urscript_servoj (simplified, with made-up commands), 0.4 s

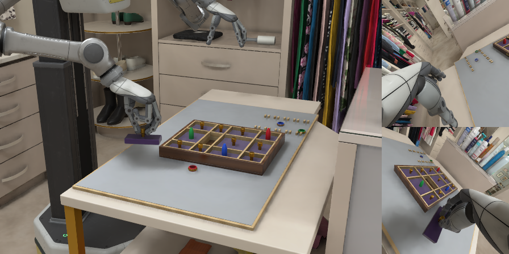R joints -39 56 1 131 32 -43 20, 331 -476 113, 2 -2 -100, 99 14 1, 9, tips 17 42 135, 26 65 134, 6 70 135, -11 44 71. L joints 33 35 -58 140 12 -110 76, 475 105 242, 0 0 -100, -100 0 0, 104, tips 9 10 133, 25 -112 135, 6 -113 135, -11 -113 131. Torso joints 785. Base. Camera 701 -1606 563, -19 92 -35, 98 20 0
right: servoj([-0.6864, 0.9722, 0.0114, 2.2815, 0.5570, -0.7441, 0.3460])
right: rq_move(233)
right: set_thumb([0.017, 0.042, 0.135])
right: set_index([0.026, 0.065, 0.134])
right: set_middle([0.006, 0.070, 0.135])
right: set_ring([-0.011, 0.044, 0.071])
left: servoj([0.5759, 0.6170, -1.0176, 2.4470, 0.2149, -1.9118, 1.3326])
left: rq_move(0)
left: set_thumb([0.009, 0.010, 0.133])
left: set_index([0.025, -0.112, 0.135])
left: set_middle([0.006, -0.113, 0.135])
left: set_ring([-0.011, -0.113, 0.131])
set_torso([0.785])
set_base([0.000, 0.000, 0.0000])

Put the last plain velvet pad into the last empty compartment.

right: servoj([-0.3805, 1.3089, -0.2820, 2.2389, 0.9010, -0.5747, -0.0262])
right: rq_move(255)
right: set_thumb([0.019, 0.053, 0.131])
right: set_index([0.025, 0.056, 0.131])
right: set_middle([0.007, 0.071, 0.135])
right: set_ring([-0.011, 0.043, 0.072])
left: servoj([0.5749, 0.6181, -1.0169, 2.4496, 0.2148, -1.9122, 1.3328])
set_base([0.000, 0.000, -0.0002])
